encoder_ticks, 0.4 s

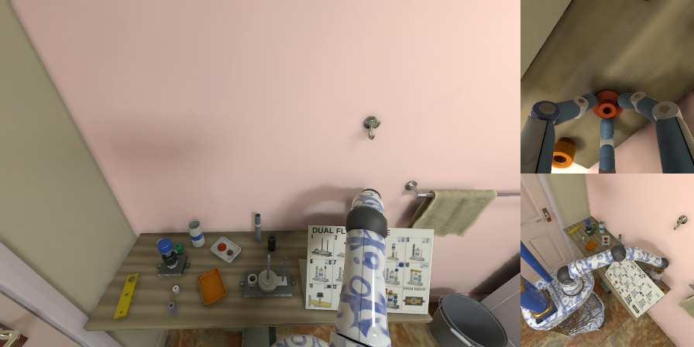R joints 20 66 -18 55 19 61 -47, 606 -295 20, 0 -1 -100, 98 18 0, 31, tips 0 -24 146, 21 12 146, -20 11 146. Torso joints 531. Base. Camera 29 150 775, 83 -1 -55, -2 -100 0
2277,2800,1841,2674,2260,2742,1511,31,0,-24,146,21,12,146,-20,11,146,531,0,0,2048

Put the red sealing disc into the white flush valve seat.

2277,2799,1841,2672,2260,2745,1512,22,0,-19,146,17,10,146,-16,10,146,531,0,0,2048
